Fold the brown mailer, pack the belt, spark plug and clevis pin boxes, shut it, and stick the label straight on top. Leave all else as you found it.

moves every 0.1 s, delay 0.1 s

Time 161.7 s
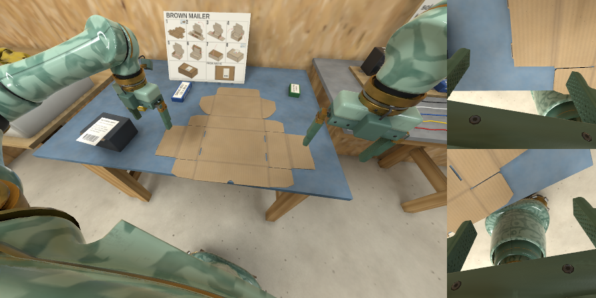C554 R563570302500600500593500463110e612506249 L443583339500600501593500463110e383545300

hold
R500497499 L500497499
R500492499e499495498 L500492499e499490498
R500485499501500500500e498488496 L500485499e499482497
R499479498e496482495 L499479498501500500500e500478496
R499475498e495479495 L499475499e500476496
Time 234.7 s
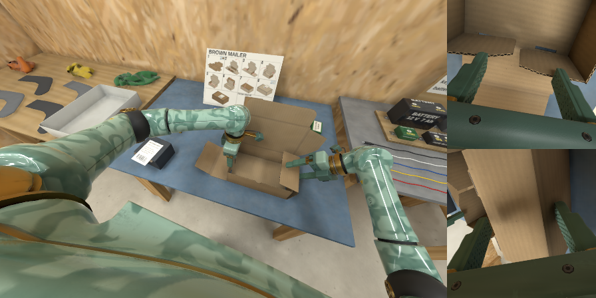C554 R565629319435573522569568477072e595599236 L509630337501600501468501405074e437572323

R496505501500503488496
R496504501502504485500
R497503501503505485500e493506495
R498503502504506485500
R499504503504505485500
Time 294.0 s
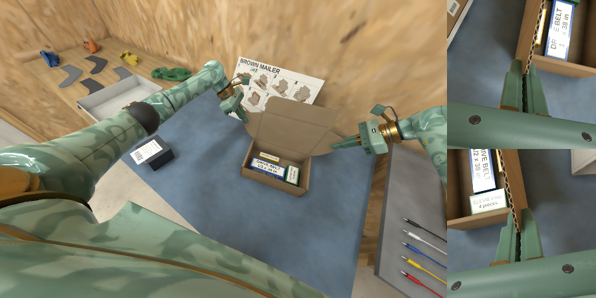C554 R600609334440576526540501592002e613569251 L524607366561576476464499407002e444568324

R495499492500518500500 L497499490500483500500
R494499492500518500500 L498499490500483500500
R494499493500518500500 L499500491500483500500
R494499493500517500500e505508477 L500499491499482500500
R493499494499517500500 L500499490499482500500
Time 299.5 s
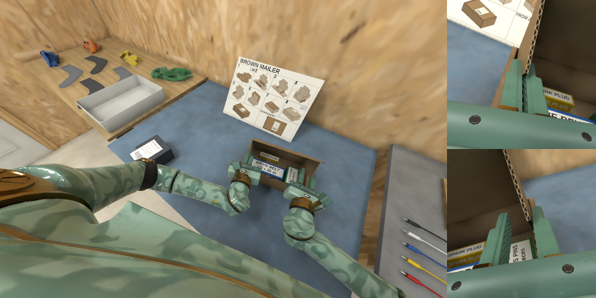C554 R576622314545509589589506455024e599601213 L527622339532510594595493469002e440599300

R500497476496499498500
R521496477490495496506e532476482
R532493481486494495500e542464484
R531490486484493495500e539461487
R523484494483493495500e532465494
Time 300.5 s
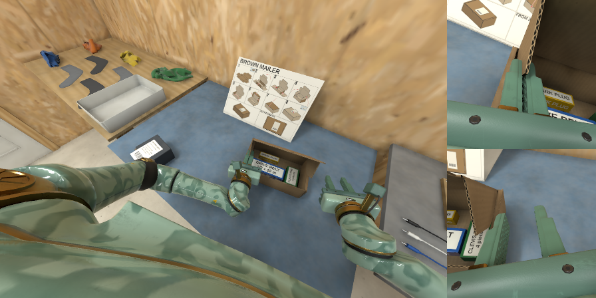C554 R590609303533544584594477475030e623578206 L527622339532510594595493469002e440599300

R507473510483493495500
R507474510483493496530
R504476510484493496500
R500478510484492496500
R495481510484491497500
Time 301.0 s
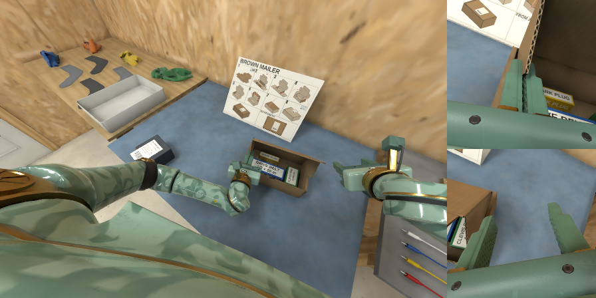C554 R594594309528565570593463497060e627568218 L527622339532510594595493469002e440599300

R491485510485489498500
R488487510485488498500
R487488510486488498500
R486488510486488498500
R486489509486488499500
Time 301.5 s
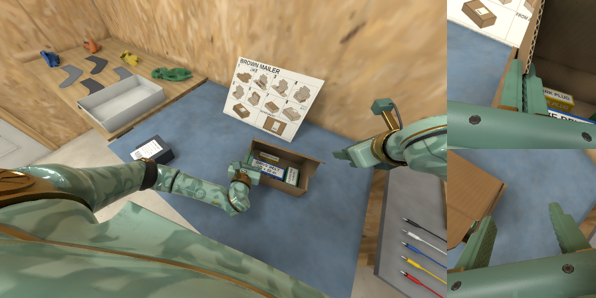C554 R589586315519582554588462528060e626561234 L527622339532510594595493469002e440599300

R486488509486488499500
R486488509486488498500
R485488509486488498500
R485490509487488499520
R484494509487488500500
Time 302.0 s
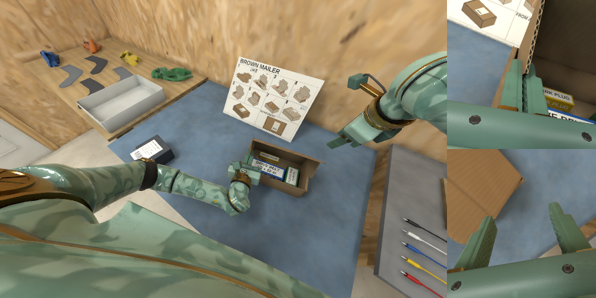C554 R582580320512593536578469554060e620551251 L527622339532510594595493469002e440599300

R480501509487487500500
R476508509488487501500
R473514508488487503500
R472518508489486504500
R472519508489486504500
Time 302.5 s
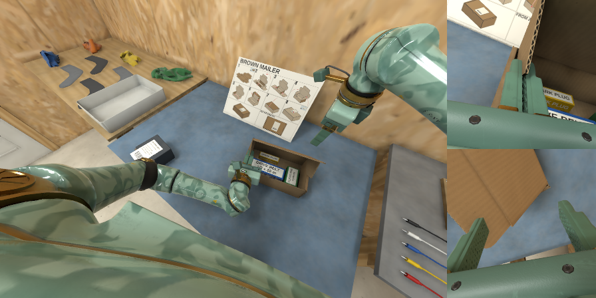C554 R571581325505599513562486577080e610547264 L527622339532510594595493469002e440599300

R472519507489487504500
R471519507489487504500
R477520501490490504500
R486520490491495504500e489515503
R493519486492499504500
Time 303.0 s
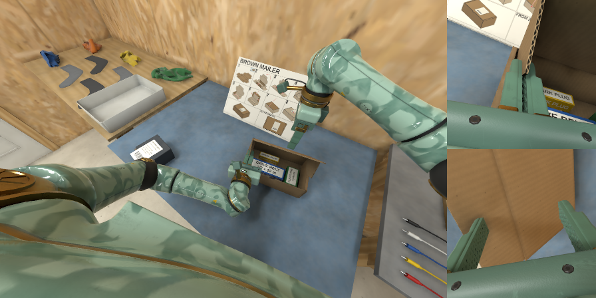C554 R555593329496599489539512591080e596551275 L527622339532510594595493469002e440599300

R495519488493500504500
R496519491493500503500
R498518494494501502496
R499517496497501501500
R500516497
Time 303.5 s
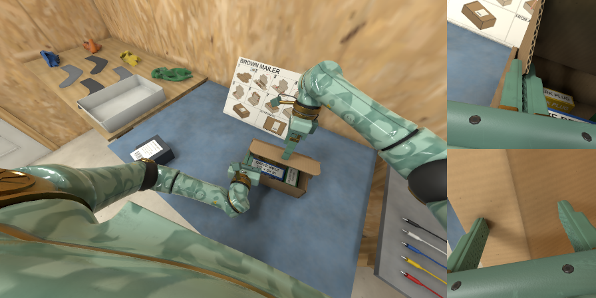C554 R552602324489596474537528589076e593557275 L527622339532509594595493469002e440599300

R500513499506500497500
R500511500513500494493
R501508501516500493500
R502508501517500493493
R502507503517501493500
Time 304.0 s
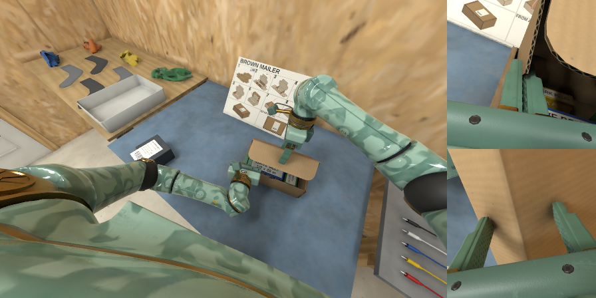C554 R552608324495599487538514591069e595563272 L527622339532509594595493469002e440599300

R502507503516501493490e506517488
R503506504516500493491e504518488
R503506504516500493490
R503504504512500495490
R502504501505500498490
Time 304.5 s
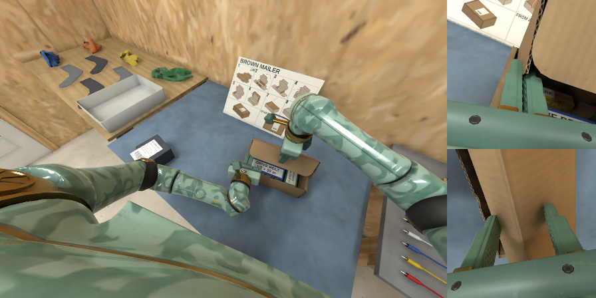C554 R553610326507599515538484591050e598570266 L527622339532510594595493469002e440599300

R502504501
R502504501501500499494
hold
hold
hold
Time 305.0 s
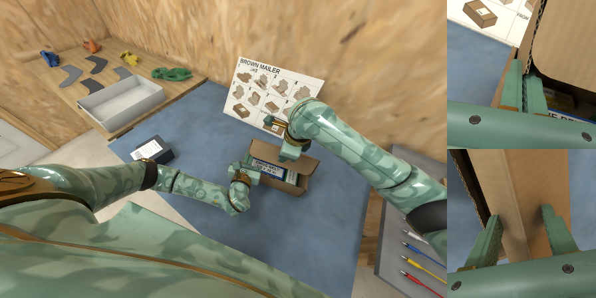C554 R553610326510597522538476589045e599571265 L527622339531510594595493469002e440599300

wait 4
L501498499501501500522
hold
hold
hold
R502504501 L500499499500500499500
R501503500500500500500
L499500497
L495499488500501500500
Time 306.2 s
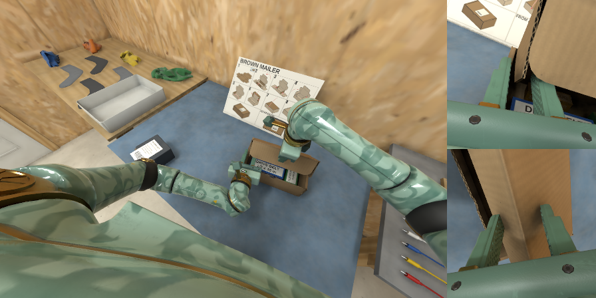C554 R553610326510597523538475589043e598571265 L527622339532509594595492469024e440599300

L491497480
L489497477500501500500
L487497480500502501500e487501496
L476496492498504507500e473490508
R501503500501500499500 L464496506496506513500e459478517
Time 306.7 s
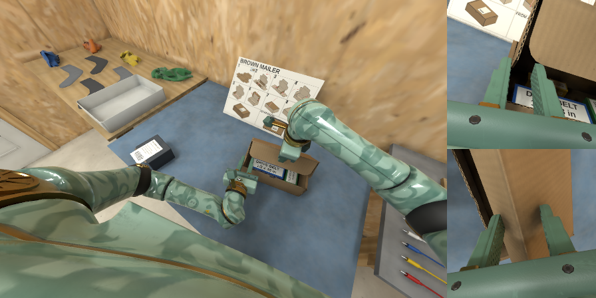C554 R553610326510597522537476589041e598572265 L523621331533509594594493467024e435601297

R499508498506501497500 L458496510496507515500e453470519
R497514495511501496500 L455495509499508514500e451466516
R496516493513501495500 L454494505505508513500e453465510
R496516492513501494500 L454493502509509512506
R497516493513500495500 L455493499511509510500
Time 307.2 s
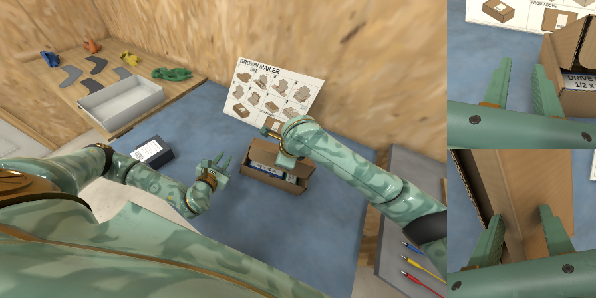C554 R551615324516592535536461585041e599577260 L499618332542521588587516454024e410585305

R497516494513500495500 L455493497511509510500
R498516494513500494500 L456492496511509510500
R498515495510500496510 L457492495512509510500e465463488
R498510495502500500500 L458494495512509510500e468464485
R499504496494500503500 L458494496512510510500e471465481
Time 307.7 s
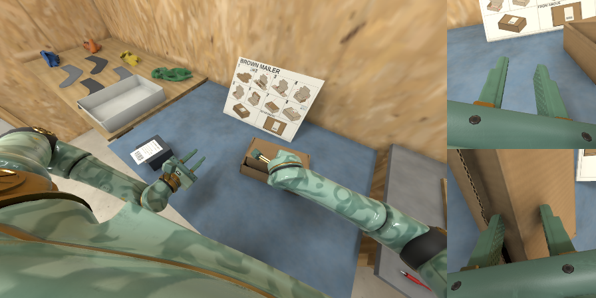C554 R550624321524580555531439573046e598585253 L475614330554513583572543446030e388565300

R499502496489500504500 L459495496511510510500
R499502496488500505503 L459496496511509510500
R499503496486500507500 L460497496512509510500
R499504496484500508500 L460499496512509510500
R498506496483500507500 L460500497512510510500
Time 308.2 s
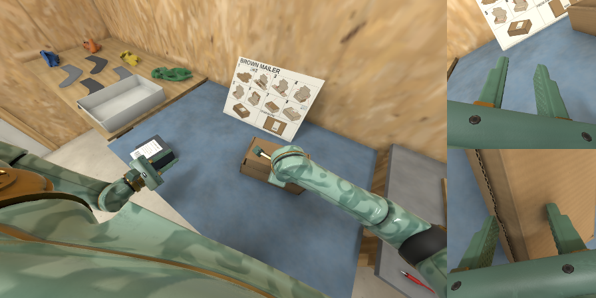C554 R549625319519589542535454581055e598584255 L454611328565508575554565446030e374547287

R498507496483500507500 L461501499511510510500
R499505497486500506500 L462502500511509510500
R499504498489500505500 L462503500512509510500
R500504499490500505500 L462505501512510510500
R500505499491500504500 L463507502511509509500
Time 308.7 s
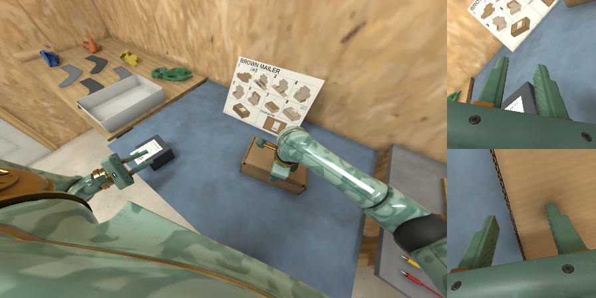C554 R548628317506599513539486591054e596581259 L430612326578507563527586457030e370539279

R500506500492500503503 L463508503511509509500
R500506500494500503500 L464509504511509510500
R500504500497500502500 L464511506511509511500
R500498499499500501475 L465513507511509510500
R501483500500501500500 L466516508511509509500
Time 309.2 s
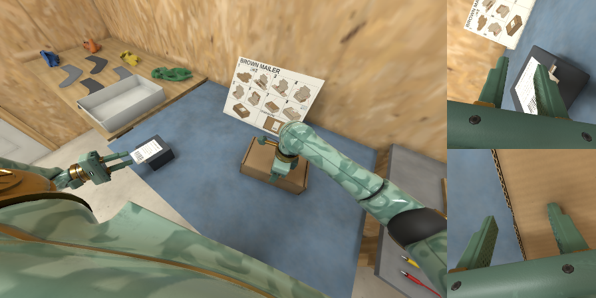C554 R548630317500600500539500592057e595580261 L410617328586512550502596473030e371541281

R504471501500504499500 L471520508510508508500
R508475503501510500500 L486523506506504505500
R512486505501515501500 L499523503502501502500
R514492506501518501500 L503514501
R514495506501518501500 L502505501
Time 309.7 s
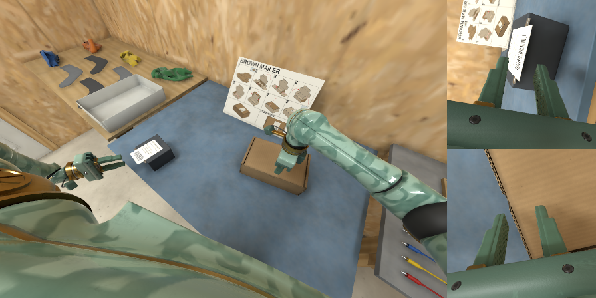C554 R551620318500600501552499585032e599573263 L398628331590516541488598488030e376555289

R514496506502518500500
R515496505502518500500
R515496505502518501500e505499495
R514497506502519501500
R514497506501519501500
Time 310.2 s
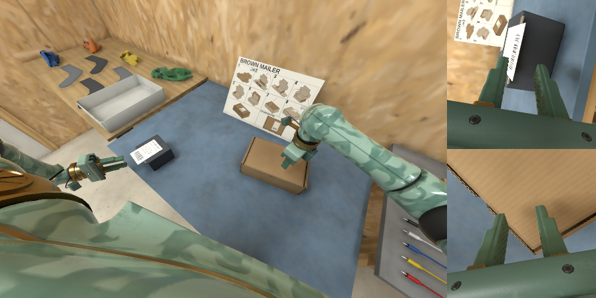C554 R559618322499600504578498562032e603571261 L399629331590516541488598487030e377556289

R514496506501518500500
R514496506502517500500
R514497505502518501500
R515496505502518501500
R515496506502518500500
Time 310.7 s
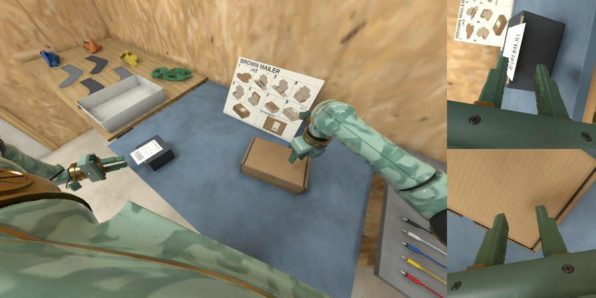C554 R567617325500600507595498531032e605569260 L399630331590516541488598487030e377556289

R515496506502518500500
R514497505502518501500
R514496505502518501500
R514496505501518501500
R514497506501518501500
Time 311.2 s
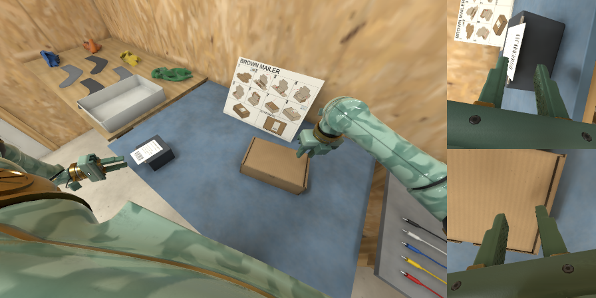C554 R575615329502599511600498496032e608567259 L399630331590516541488598487030e377556289

R514496506502518500500
R515496505502518500500
R513497504502516501500
R508498503501509500500
R502499501500503500500
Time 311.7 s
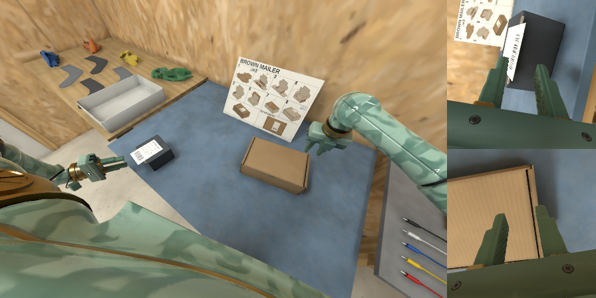C554 R582613331505599512594500465032e609565259 L399630331590516541488598487030e377556289

hold
hold
L508500503
L515500507
L516499508
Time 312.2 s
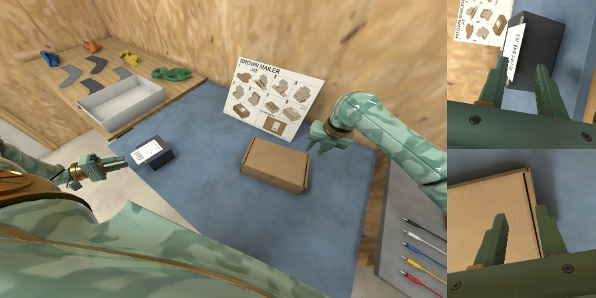C554 R584613332505599512592500460032e609564259 L400630332590516541488598487030e377556290

L515499507
L512500506
L509500504
L505499502
hold
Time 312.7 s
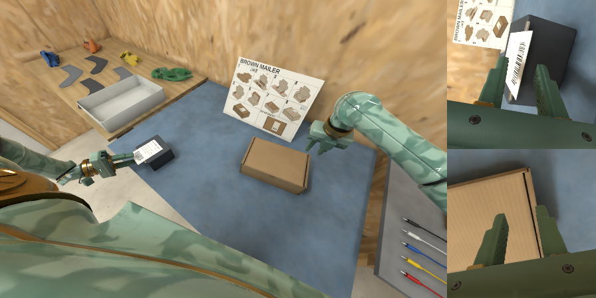C554 R583613332505599512592500460032e609564259 L407630336590516541488598487030e377554291

hold
L500500499501500500470
hold
hold
hold
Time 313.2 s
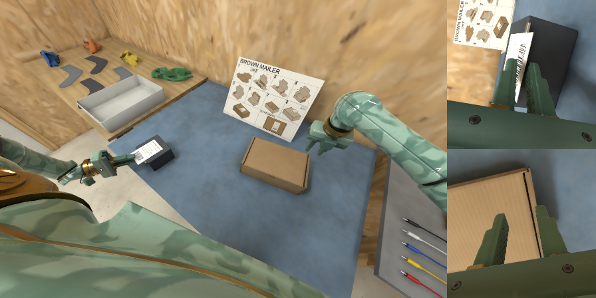C554 R583613332505599512592500460032e609564259 L408629336590516542488599488002e377554291

R500500500 L500502500
L499497499498500501500
L497490499
L495481498
L494475496
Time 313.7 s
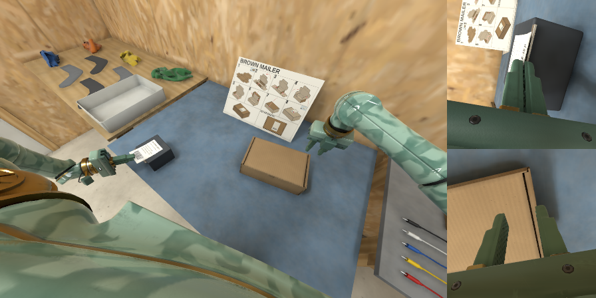C554 R584613332505599512592500460032e609564259 L408627336590516541488599489000e376552289

L495473497
L496475498
L498485498
L499494499
hold
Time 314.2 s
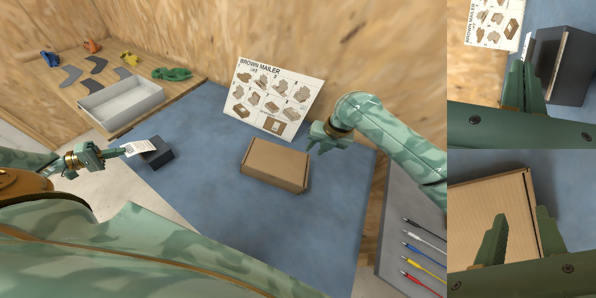C554 R584613332505599512592500460032e609564259 L405615335589517542487598488000e371541282

hold
L517486500500498500500
L534471501500497500500
L540466501501496500500
L541469501500496500500e494482476
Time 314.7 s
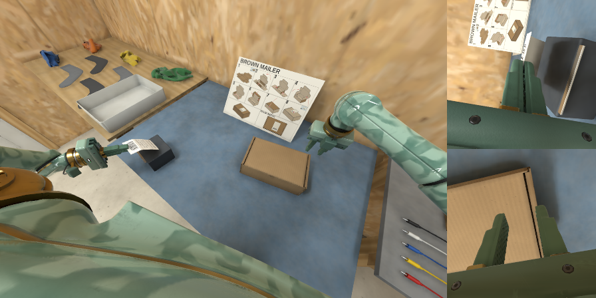C554 R584613332505599512592500460032e610564259 L412609335588516544488598487000e369536277

L543473502500496500500
L545476502500496500500
L547481501500496500500
L548485501501495500500
L550490501501496500500
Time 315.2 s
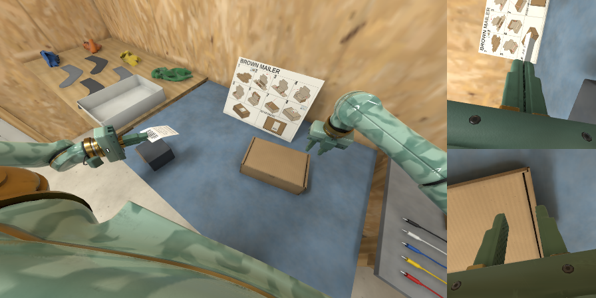C554 R584613332505599512592500460032e609564259 L434595336585516550489598486000e367529269

L551494499500496500500
L552497497500496500500
L552499496500497500500
L551502495499497500500
L551505495499497500500
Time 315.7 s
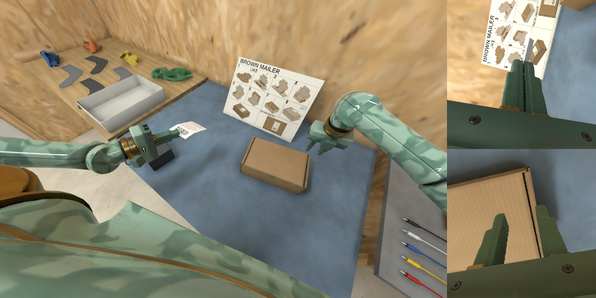C554 R584613332505599512592500460032e609564259 L464591337580515558491599486000e370538279

L550507495500497500500
L550508494500497501500e536527549
L549510494500497501500e542527547
L548511494500497500500e547530541
L548511493500497500500
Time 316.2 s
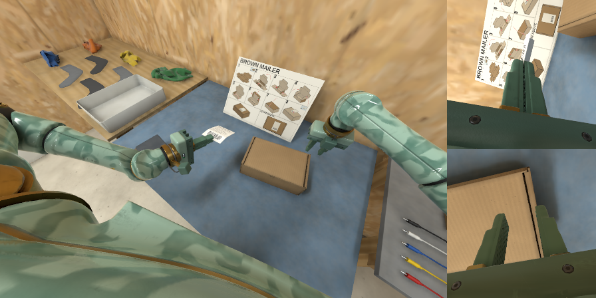C554 R584613332505599512592500460032e609564259 L492596334576516562491599485000e386552304

L549512493500497500500
L549512492500497500500
L548513492500497500500e554531513
L548514492500497500500e554529508
L548515492500497500500e552528502
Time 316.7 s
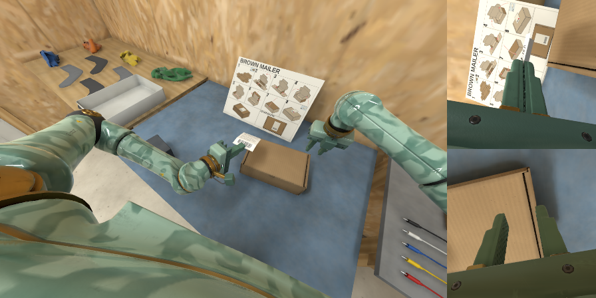C554 R584613332505599512592500460032e609564259 L517602331573516566492598485000e414570317

L547516491500498500500e551526496
L547515491500498500500e550523493
L547515492500497500500e550520489
L544516492e546517487
L530517493500499500500e532513488
